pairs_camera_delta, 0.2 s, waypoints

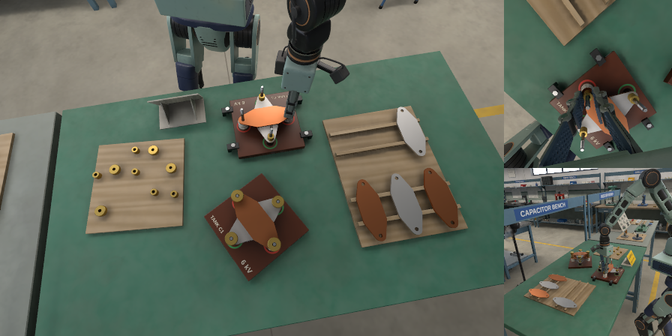R 103 -162 610, 2 33 94, -24 92 -32, 20. Base. Camera 602, -3 -33 -94

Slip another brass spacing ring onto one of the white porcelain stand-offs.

position x=+0 y=+0 z=+0 rotation rx=+0.1 ry=+0.1 rz=+0.0 grip=+6
